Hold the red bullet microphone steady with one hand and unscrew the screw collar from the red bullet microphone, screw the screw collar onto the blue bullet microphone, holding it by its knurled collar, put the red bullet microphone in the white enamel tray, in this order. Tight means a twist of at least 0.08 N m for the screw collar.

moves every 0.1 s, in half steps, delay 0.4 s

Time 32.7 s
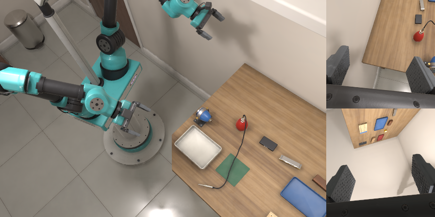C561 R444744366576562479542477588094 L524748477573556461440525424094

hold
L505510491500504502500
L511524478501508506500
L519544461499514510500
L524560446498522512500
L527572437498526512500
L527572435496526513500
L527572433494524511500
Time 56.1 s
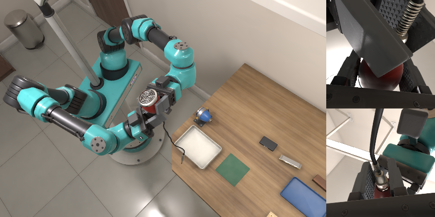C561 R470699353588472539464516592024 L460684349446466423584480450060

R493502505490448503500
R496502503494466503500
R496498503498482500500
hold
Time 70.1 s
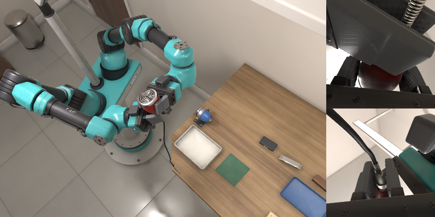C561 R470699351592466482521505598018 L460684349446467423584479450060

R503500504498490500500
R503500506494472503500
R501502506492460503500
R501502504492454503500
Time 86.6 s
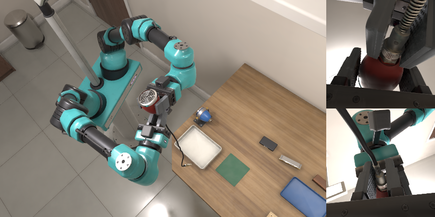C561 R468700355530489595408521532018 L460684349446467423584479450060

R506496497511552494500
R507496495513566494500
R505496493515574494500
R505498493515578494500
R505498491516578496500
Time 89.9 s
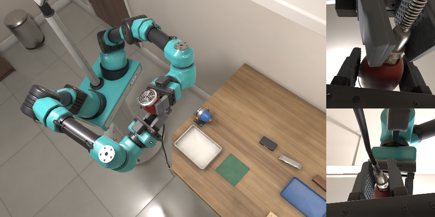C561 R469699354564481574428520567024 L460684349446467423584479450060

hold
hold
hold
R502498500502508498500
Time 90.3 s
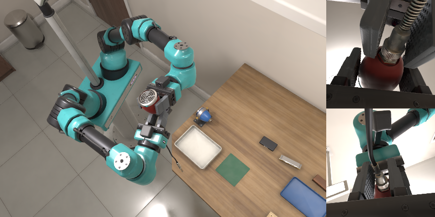C561 R468700355532489594408520534024 L460684349446467423584479450060

R504498499506526497500
R504496497509546495500
R505496495513564494500
R507496495513572494500
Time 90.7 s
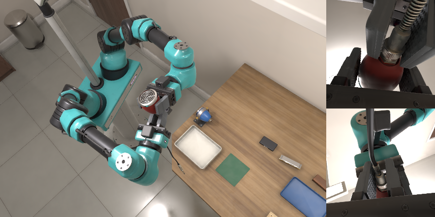C561 R468700355531489594408521533018 L460684349446467423584479450060

R505496493515576494500
R505496491515576494500
R503496492515576494500
R503498492514570496500
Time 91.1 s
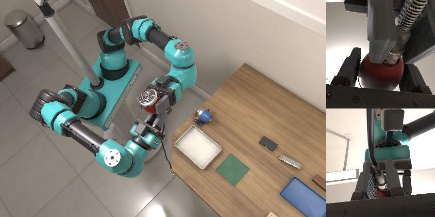C561 R469699354563480575428520566018 L461684349445466423584480449060

R501498492512562496500
R501498492512552496500
R499498494511548494500
R499498494509546495500
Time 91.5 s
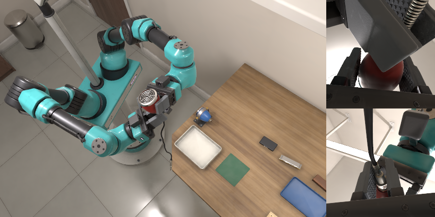C561 R470699352591470527476514596018 L460684349445467423584479449061

R499498494508542497500
R499498496506532497500
R499498496504520497500
R500498498502510500500
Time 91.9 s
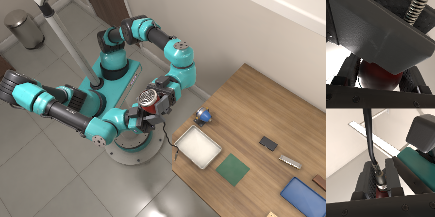C561 R470699351593466487516506599018 L460684349445467423584479450061

hold
hold
R500498500
R500498500500500500510
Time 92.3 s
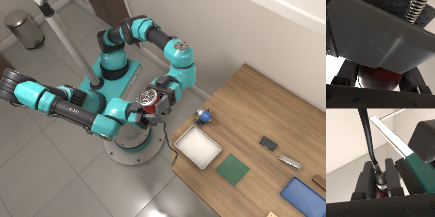C561 R470699350588466467536502593018 L460684349446467423584479450060

R500498500500500500506
R500500500500498500500
R501500504498484500500
R503502506494468503500
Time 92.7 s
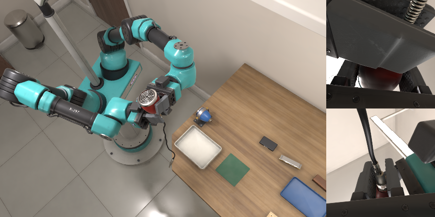C561 R470699350588466466537502593019 L460684349446467423584479450060

R503502504492460503500
R501502504491456505500
R501502506491452505500
R501502506491452505500
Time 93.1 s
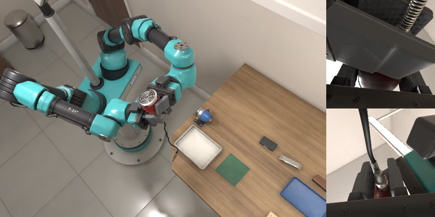C561 R470699351590466474529503596024 L460684349446467423584479450060

R499502506489446506500
R497500510487430508500
R497502510485418510500
R495504509483414509500
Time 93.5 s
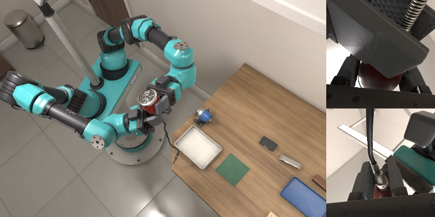C561 R470699351594468507496510599024 L460684349446467423584479450060

R493504509483416509500
R493502509485422506500
R495502507489432506500
R497504505492452503500
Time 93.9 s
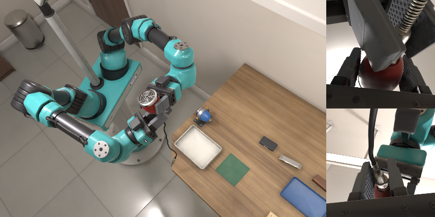C561 R469699353578476558445518582024 L460684349446467423584479450060

R496502503496474501500
R498498502498488498500
hold
hold
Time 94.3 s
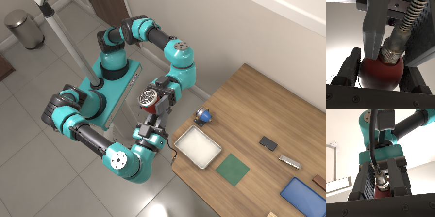C561 R468700354542487590412520544024 L460684349446467423584479450060

R500500500
R500500500500500500476
hold
R500500500502502500500
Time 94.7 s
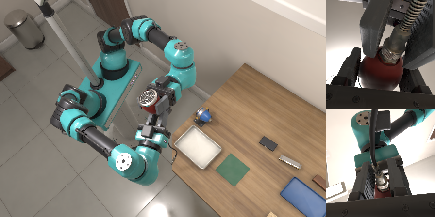C561 R468700355531489595408521532024 L460684349446467423584479450060

R502498500504518497500
R504498497508538497500
R506496497511558494500
R507496495513570494500
R505496493513574494500
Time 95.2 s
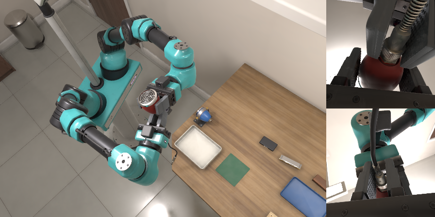C561 R468700355531489594408521533018 L460684349446467423584479450060

R505498491515576494500
R505498491515578494500
R503496492515576494500
R501498492514566496500
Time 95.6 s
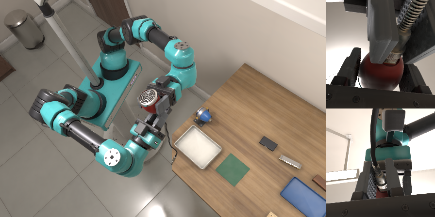C561 R469699354564480574429521567018 L461684349445466423584480449060

R499500492512556496500
R499498494509550495500
R499498494509546495500
R499498494509544495500
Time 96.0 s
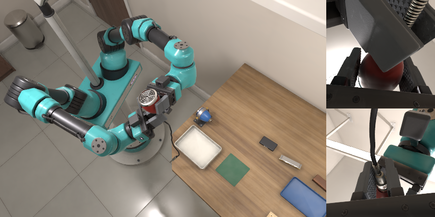C561 R470699352592470526478514596018 L460684349445467423584479449061

R499498494508536497500
R497500496506526499510
R498500498502514500506
R500500500
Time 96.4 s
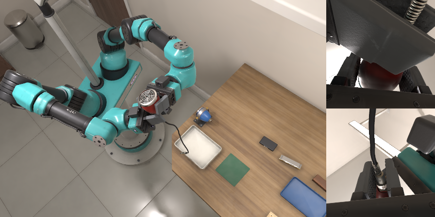C561 R470699351593466486517506598018 L460684349446467423584479450061

R502500502498488500500
R503500506494470501500
R501500506492460503500
R501502504493456505500
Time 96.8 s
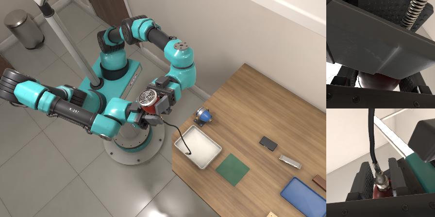C561 R470700350588466467536502593028 L460684349446467423584479450060

R501502506491454505500
R501502506491454505500
R501500506491448505500
R499500508487434508500
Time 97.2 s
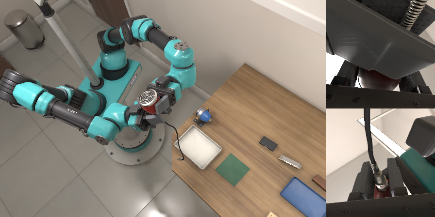C561 R470699351593466484519506598024 L460684349446467423584479450060

R497502510483420509500
R496504511483414511500
R495504509483414511500
R493502507485422508500
